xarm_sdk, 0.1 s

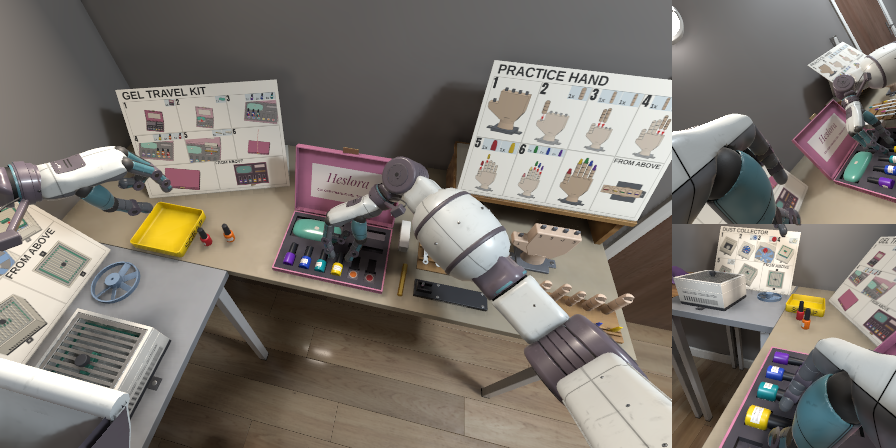R 526 96 37, -44 2 -90, 5 100 0, 11, tips 22 36 153, 23 80 155, 8 54 93. L 441 456 264, 35 -24 -91, -75 51 -42, 19, tips 21 -30 153, 23 -85 155, 8 -54 93. Base. Head 13 54. Camera 121 16 742, 57 13 -81, 22 -98 0
right.set_servo_cartesian([526.4, 96.5, 36.6, -179.8, -26.2, 177.3])
right.set_gripper_position(79)
right.move_thumb(21.8, 35.7, 153.2)
right.move_index(23.0, 80.1, 155.3)
right.move_middle(8.4, 54.1, 92.6)
left.set_servo_cartesian([441.2, 456.4, 264.3, -154.9, 0.0, -124.4])
left.set_gripper_position(133)
left.move_thumb(21.0, -30.5, 153.3)
left.move_index(22.8, -85.0, 155.0)
left.move_middle(8.4, -54.0, 92.8)
base.move(0.0, 0.0, 0.0)
head.move(12.8, 54.4)

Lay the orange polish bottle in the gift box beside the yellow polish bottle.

right.set_servo_cartesian([525.3, 106.2, 64.1, -180.4, -22.2, 178.6])
right.set_gripper_position(123)
right.move_thumb(21.8, 30.7, 153.2)
right.move_index(23.0, 85.1, 154.3)
right.move_middle(8.8, 54.0, 92.9)
left.set_servo_cartesian([441.3, 456.2, 264.1, -154.9, 0.0, -124.4])
left.set_gripper_position(132)
left.move_thumb(21.2, -30.5, 153.3)
left.move_index(22.5, -84.3, 154.9)
left.move_middle(8.9, -54.7, 92.3)
base.move(-0.1, 0.0, 0.0)
